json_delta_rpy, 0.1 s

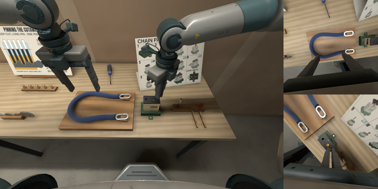R 448 -79 134, 0 0 -100, 70 -72 -1, 8. L 431 234 199, 0 0 -100, 0 -100 0, 96. Base. Head 0 50. Camera 132 1 518, 64 0 -77, 0 -100 0

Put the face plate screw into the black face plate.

{"right": {"position": {"x": 0.4, "y": 0.2, "z": -1.3}, "grip": 0.00}}
